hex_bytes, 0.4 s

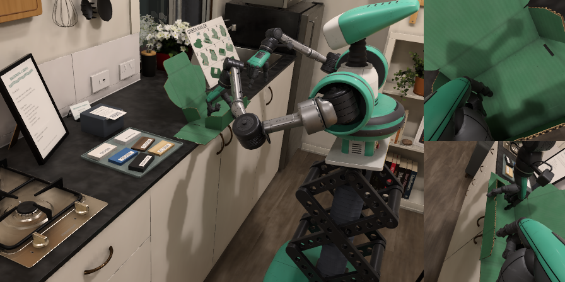R 236 617 1765, 1 100 0, -68 1 -73, 70, tips 15 -12 123, 15 103 125, 6 44 74, -10 40 66, -22 39 60. L 77 698 1583, 30 95 -9, 91 -31 -29, 66, tips 17 9 122, 15 -100 125, 6 -44 74, -10 -40 66, -21 -39 60. Base. Camera 1631, 3 46 89, 100 -6 0

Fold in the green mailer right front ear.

8CE78490780080080043D80080080080080080080080080080080080080080080080080080080080080079C800800800800800800800800800800800800800800800800800800
